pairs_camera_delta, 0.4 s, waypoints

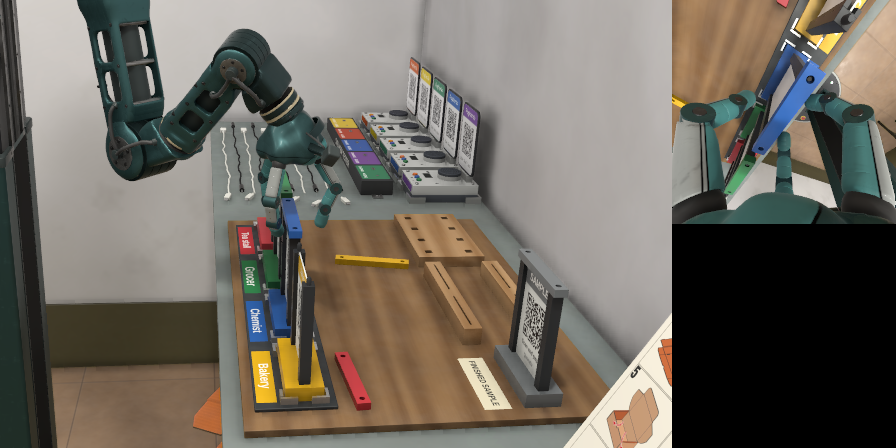R -69 -9 1248, -5 93 37, -99 1 -16, 63, tips 0 -46 153, 32 18 153, -32 18 153. Base. Camera 633, 5 -93 -36

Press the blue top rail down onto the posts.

position x=-4 y=+64 z=+26 rotation rx=-0.3 ry=+0.1 rz=-0.1 grip=-19 thumb thumb_x=+0 thumb_y=+12 thumb_z=-1 index index_x=-6 index_y=-3 index_z=-1 middle middle_x=+6 middle_y=-3 middle_z=-1 | base forward=+0 left=+0 turn_left=+0.0
